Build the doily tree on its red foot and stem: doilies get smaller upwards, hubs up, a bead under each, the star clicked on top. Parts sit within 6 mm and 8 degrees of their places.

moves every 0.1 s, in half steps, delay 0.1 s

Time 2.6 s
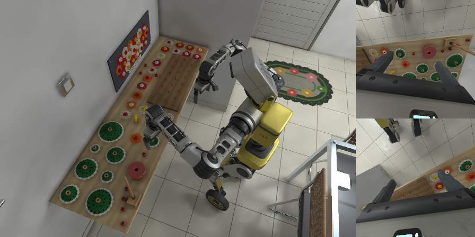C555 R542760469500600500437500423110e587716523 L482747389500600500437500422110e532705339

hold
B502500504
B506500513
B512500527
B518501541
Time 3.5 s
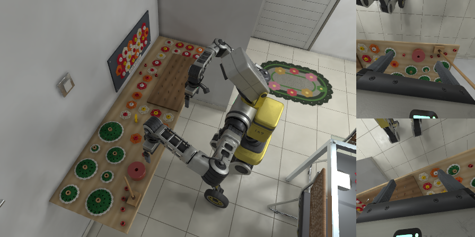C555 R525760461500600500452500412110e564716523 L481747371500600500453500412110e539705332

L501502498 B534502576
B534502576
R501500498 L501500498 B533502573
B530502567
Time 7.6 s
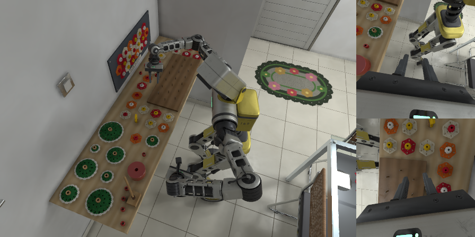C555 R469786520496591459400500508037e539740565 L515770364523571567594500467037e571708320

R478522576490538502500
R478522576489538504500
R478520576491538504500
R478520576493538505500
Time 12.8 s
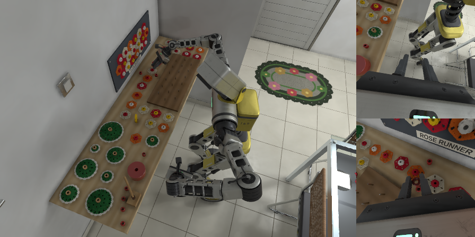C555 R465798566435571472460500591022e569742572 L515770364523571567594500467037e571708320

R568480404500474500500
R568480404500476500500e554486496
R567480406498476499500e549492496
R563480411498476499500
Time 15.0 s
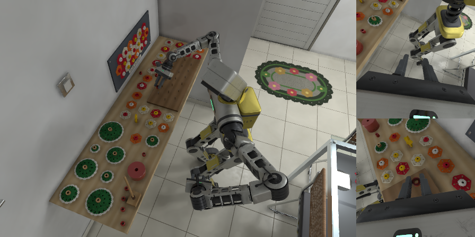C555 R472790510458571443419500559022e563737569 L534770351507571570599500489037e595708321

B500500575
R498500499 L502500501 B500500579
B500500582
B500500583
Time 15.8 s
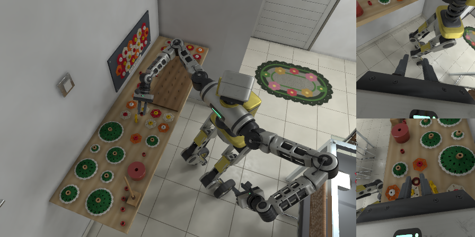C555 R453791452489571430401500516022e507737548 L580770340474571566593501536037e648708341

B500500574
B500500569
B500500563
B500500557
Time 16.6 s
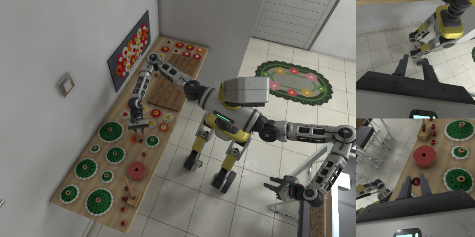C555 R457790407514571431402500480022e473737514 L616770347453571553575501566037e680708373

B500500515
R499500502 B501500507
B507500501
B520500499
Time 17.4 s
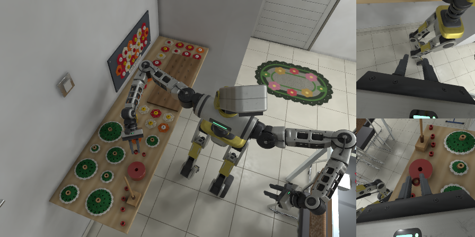C555 R450790390516571431403500476022e463736497 L611770335451571551572501569037e677708367

B561500500
B558500501
B552500500
B543500500
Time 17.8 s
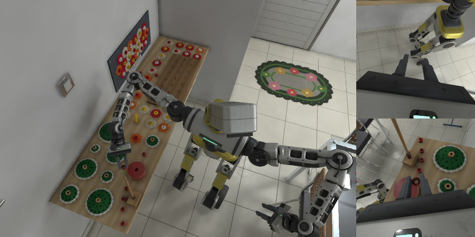C555 R436790367517571431403500476022e449736475 L597770313451571551572500569037e663708345

B531500500
B517500500
B505500498
B499500492
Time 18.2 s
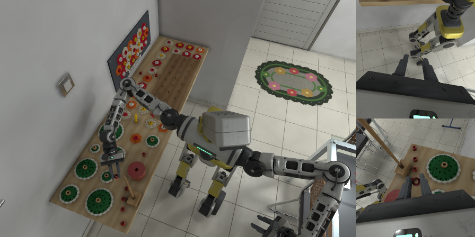C555 R430791357517571431403500476022e442736463 L591770302451571551572500569037e656708332

B499500483
B502500473
L496500498500502500500 B504500464
R499500502 B504500456
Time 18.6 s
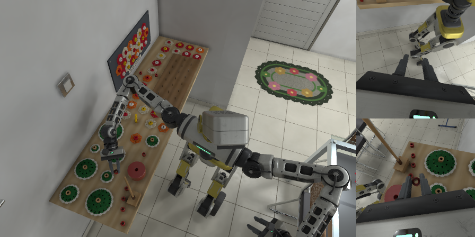C555 R428790365512571430402500482022e445736468 L586770301454571554576501565037e653708328

B504500449
B505500441
B505500435
L498500499 B506500429
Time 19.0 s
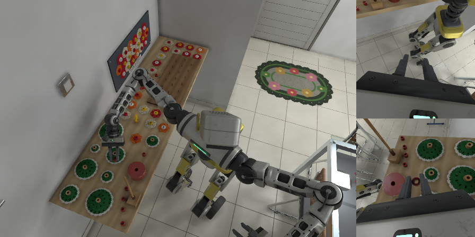C555 R424790384501571429400500498022e456736482 L569770295464571561586500551037e640708312

B506500425
R499500502 B506499421
B506499419
B506499417
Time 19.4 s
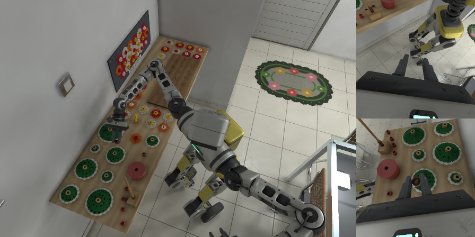C555 R423790411485571431402500521022e476736499 L544770292478571567595500530037e618709292

B506500417
B506500418
B506500419
B506499422
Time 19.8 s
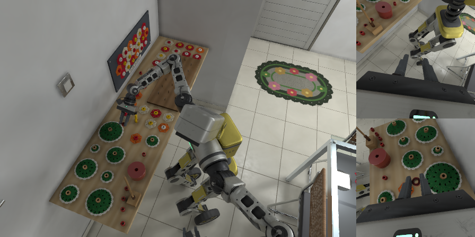C555 R429790440468571437410500544022e502736513 L517770295496571570600500506037e589709277

B506499426
B506500431
B505500436
B504500442
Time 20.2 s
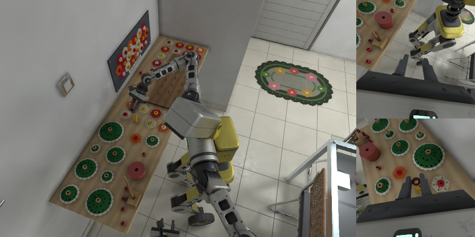C555 R439790464456571445422500562022e527736519 L494770303511571570599500484037e560709270

B503500449
B503500457
R499500497 L501500498 B503500466
B502500475
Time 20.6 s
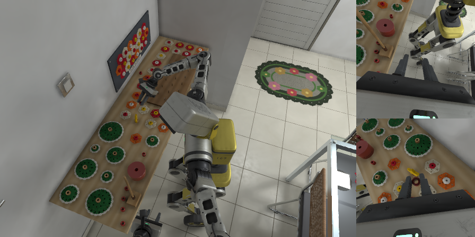C555 R450790479448571452432500573022e546736520 L480770311521571567595500470037e539709269

B501500484
R499500497 L503500499
hold
hold
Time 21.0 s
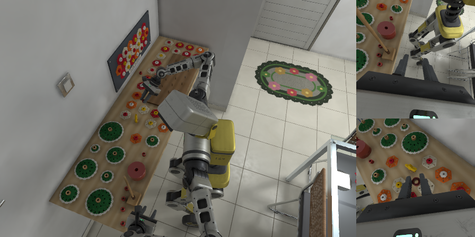C555 R453790482446571454435500576022e552736520 L477770314523571566594500466037e532708269

hold
hold
hold
L497504501e499516493
L484520510500498500500e487538482
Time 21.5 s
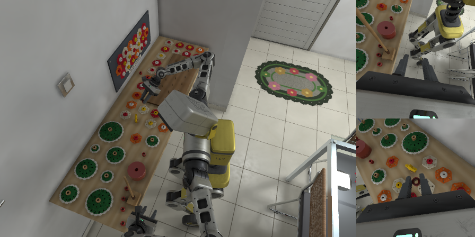C555 R452790481446571454435500576022e551736520 L477770313523571567594500467037e533708270

L468540520e469550478
L450562529500496500500
L439578537500494500500
L434586538500494500500
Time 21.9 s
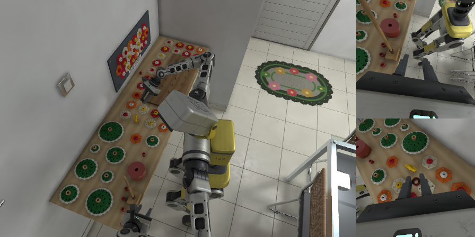C555 R452790482446571454435500576022e551737520 L469780318522571567595500468037e526718265

L431586539500494500500
L434584538500492500500
L436578538499492502500
L449562530
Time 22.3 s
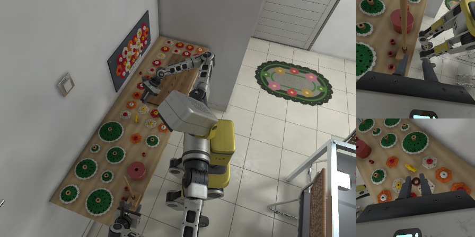C555 R452790481446571454435500576022e551737520 L454800327519570568596500474037e510753265

L465542521500496500500
L482522509
L494510504
L499502502499500502500
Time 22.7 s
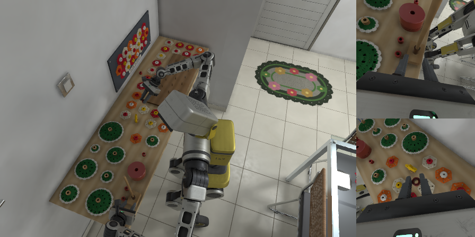C555 R452790482446571454435500576022e551737520 L449806330518570569597500475037e507761267

hold
L500500500
hold
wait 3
L504504515
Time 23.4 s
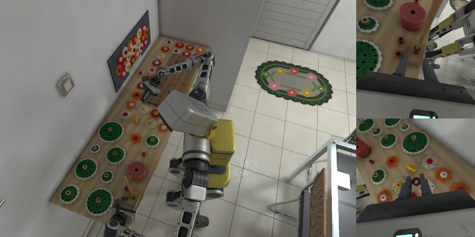C555 R452790482446571454435500576022e551737520 L449807330517571569597500475037e506761267

L507508530
L510512538
L511510537
L508508529
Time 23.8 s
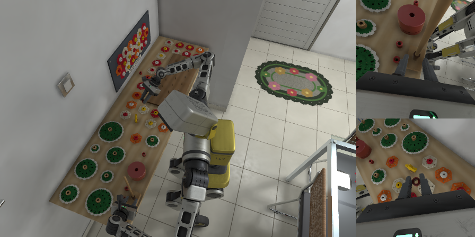C555 R452790482446571454435500576022e551737520 L450808337517571569597500475037e506763268

L505506521
L503504513
L502502505
L501500503
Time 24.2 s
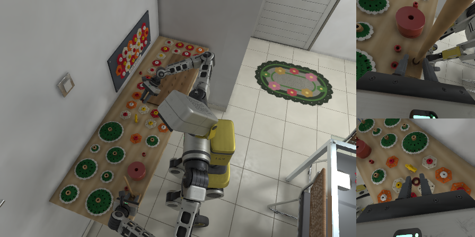C555 R452790482446571454435500576022e551737520 L451810341517571569597500475037e505764269

hold
hold
L500500500500500500463
hold
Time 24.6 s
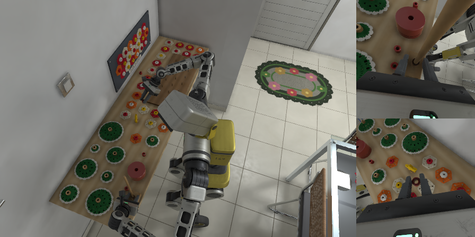C555 R452790482446571454435500576022e551737520 L451810341517571569597500475037e505765269

hold
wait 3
L500498500
L500484500
L500464500
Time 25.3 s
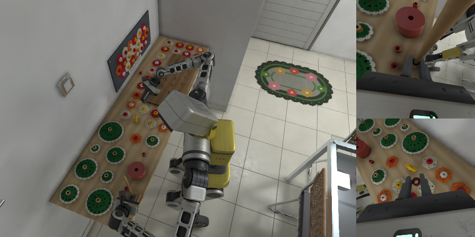C555 R452790482446571454435500576022e551737520 L451809341517571569597500475016e505765269

L501446503
L500440509
L501454530500502500500
L500476554
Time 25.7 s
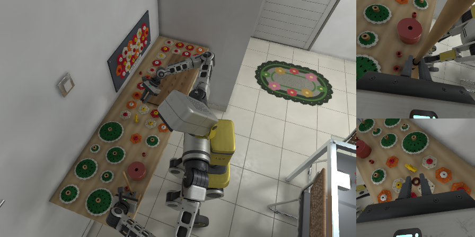C555 R452790482446571454435500576022e551737520 L451798342517571568597500475016e505761268

L501492570500502500500
L500500576500502500500
L501502579500502500500
L500502580500502500500
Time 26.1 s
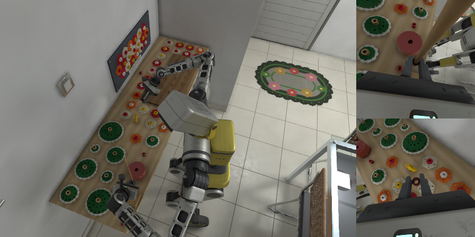C555 R452790482446571454435500576022e551737520 L452797357519571568596500473016e497768273

L500502580500502500500
L500502576502502501500
L502502564502502501500
L500504549
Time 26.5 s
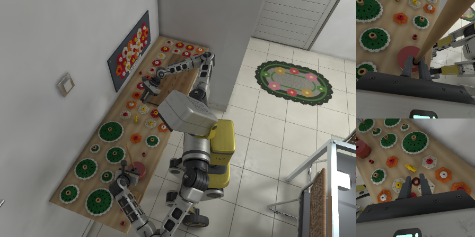C555 R452790482446571454435500576022e551737520 L452797374520571568596500472016e488775283

L500506527
L500506509
hold
hold
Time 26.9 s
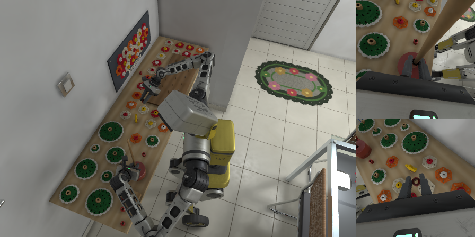C555 R452790481446571454435500576022e551737520 L452798379520571568596500472016e484778287

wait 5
L499506502
L499512502
L499516502
L499516502
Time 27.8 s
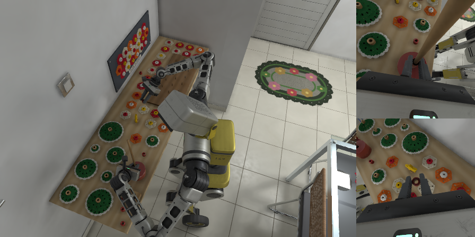C555 R452790482446571454435500576022e551737520 L452799379520571568596501472016e485778287

L500518500
L500518500
hold
L500504500
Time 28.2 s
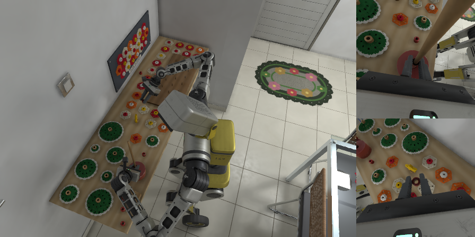C555 R452790482446571454435500576022e551737520 L451803379520571568596500472016e486780287

hold
hold
L500500500500500500507
L500504500
R499498497 L500516500
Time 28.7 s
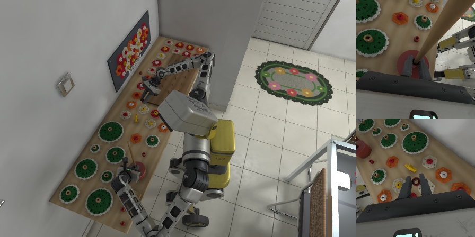C555 R452790482446571454435500576022e551737520 L451804379520571568596500472017e486780287

R499492488500498500500 L500528500
R500476460500492500500 L500522500
R499458430500486500500 L498510499500500500520
R500446411500482500500
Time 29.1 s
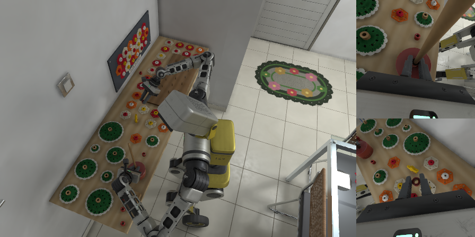C555 R452788478447571453433500574022e551737520 L452808379520571568596500472017e487781288

R500440402500482500500 L499500497
R501438400500482500500 L495496479
R501440400498482499500 L487494455500502500500
R501440400498480499500 L479494436500510500500
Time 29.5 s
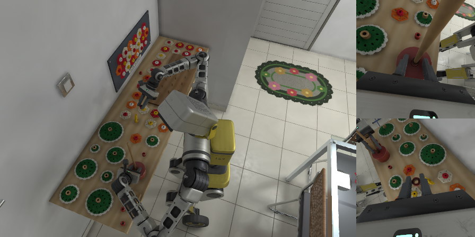C555 R452776458454571447424499565022e541738522 L451808377520571568596501471037e487781287

R500438402500480500500 L471494428500520500500
R498438401500480500500e396498488 L471500436500530500500e492490498
R499440399500482500500 L473506451500536500500e467492521
R501440400499482502500 L473508460498540499500
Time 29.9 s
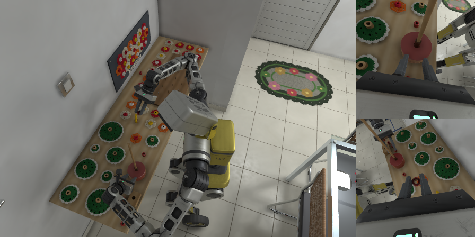C555 R453763437462571440415500553022e521740521 L446807363529571565591501459037e487777284

R500440402497480501500 L473508460498540499500
R500440402498480499500 L479508465500534500500
R500438402500482500500 L485506472500526500500
R501438400500482500500 L490504484499516502500
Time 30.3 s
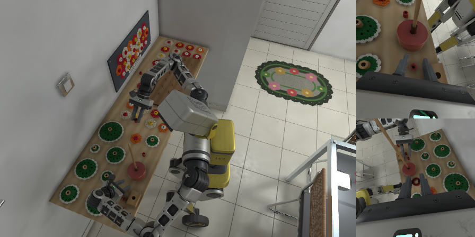C555 R452750415471571435409500541022e497735512 L440809355546570554576500435037e479776291

R500440402500480500500 L495502493
R501440404499480502500
R501444409497482501500e445456423
R503456428498488499500
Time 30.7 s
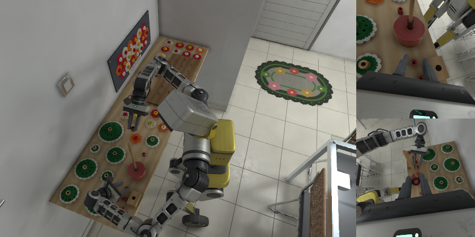C555 R453737394480571433404500528022e479727496 L439809353549571551571500430037e476775293

R500470451500492500500
R499484475
R498494490499498502500
hold
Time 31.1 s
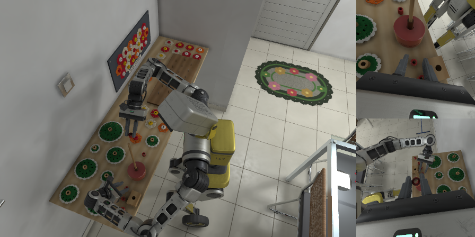C555 R453730383486571431402500521022e473721485 L439809353549571551572500430037e476775293

R500498500
hold
hold
hold
hold
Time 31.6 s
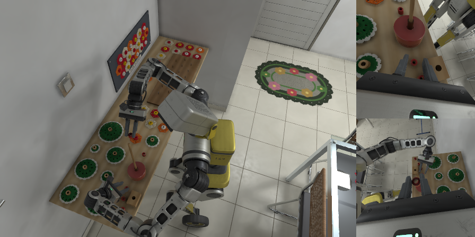C555 R453730382485571431402500521022e473721485 L439809353549571551572500430037e476775293

hold
hold
R496502489
R494502477
R493504465
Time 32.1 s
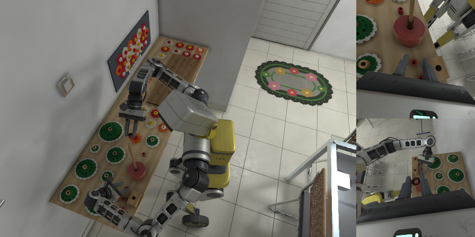C555 R452730382485571431402500521022e472721484 L439809353549571551572500430037e476775293

R493504461
R494506472
R497506487
R498512499
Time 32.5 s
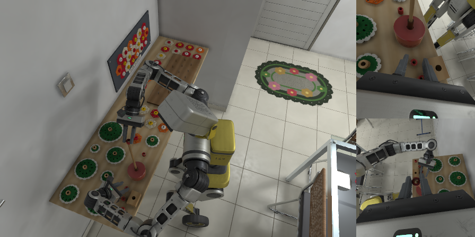C555 R451731375485571431402500520022e469720478 L439809353549571551572500430037e476775293

R500518500
R500522500
R500532500
R500562500
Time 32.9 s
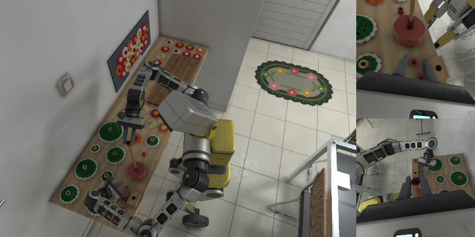C555 R451734374485571431402500521022e469721479 L439809353549571551572500430037e476775293

R499594502
R500612500
R500614500
R500614500
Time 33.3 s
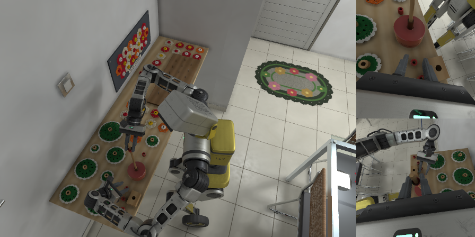C555 R451752374485571431402500521022e468730482 L439809353549571551572500430037e476775293

R500614500
R500616500e504558509
R500614500e505552507
R500612500
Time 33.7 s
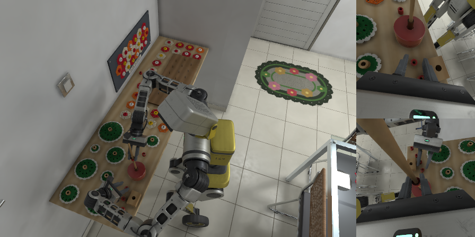C555 R451777374485571431402500520022e469743484 L439809353549571551572500430037e476775293

R499606502
R500580500
R500552500
R500526500
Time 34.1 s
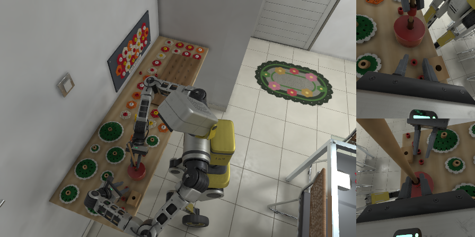C555 R451798374485571431402500521022e470755484 L439809353549571551572500430037e476775293

R499510502500500500518
R500502500
hold
R500500500
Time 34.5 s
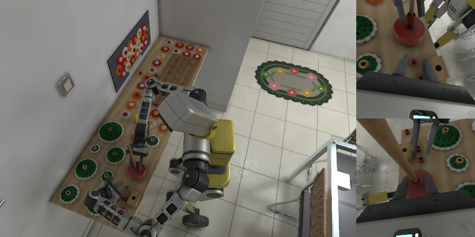C555 R451802374485571431402500520040e471757483 L439809353549571551572500430037e476775293

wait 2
R501498507
R507494535
R508490564
R490492582500504500500
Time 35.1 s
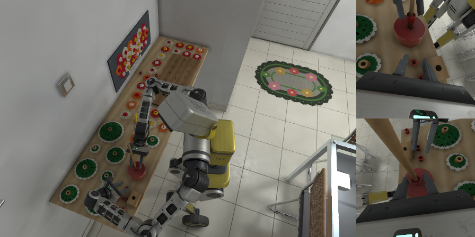C555 R451801377485571431402500520040e472757486 L439809353549571551572500430037e476775293

R465496588500510500500e548478564
R443502588500514500500e545480554
R429506588500516500500e539486542
R424508589501518498500
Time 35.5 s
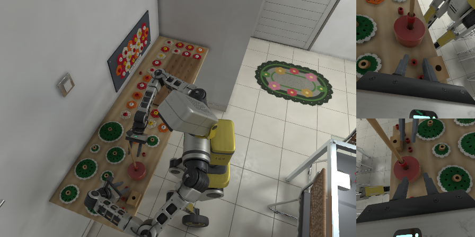C555 R445800396481570432404499527040e482753500 L439809353549571551572501430037e476775293

R423504591500518500500
R424506589500518500500
R424508589500518500500
R422506589500516500500
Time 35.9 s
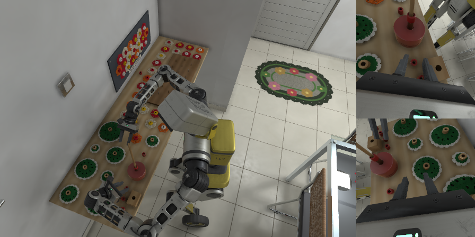C555 R429802415472571435408500539040e489752506 L439809353549571551572500430037e476775293

R424506589500516500500
R425506588500518500500
R429506583502518501500
R445506564502512501500
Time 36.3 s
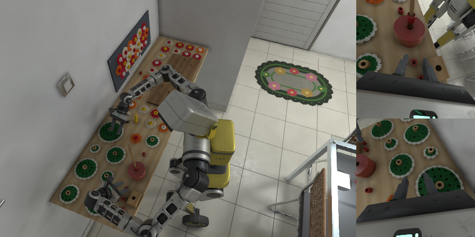C555 R412803434465570438413500550040e491753507 L439809353549571551572500430037e476775293

R462502544500508500500
R480502521500506500500
R491500509
hold
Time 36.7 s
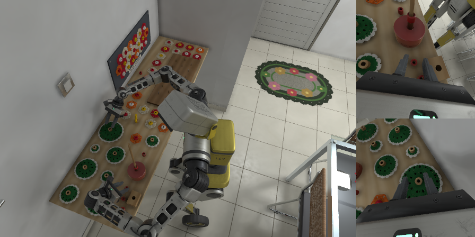C555 R404803444460570441417500556040e490754506 L439809353549571551572500430037e476775293

hold
hold
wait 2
R497514496500500500497
R496530491500500500496
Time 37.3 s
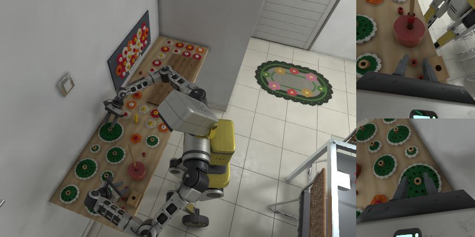C555 R403804444460571442417500556040e490754506 L439809353549571551572500430037e476775293

R495540488
R496538491500500500497
R496530496
R498520499500500500497
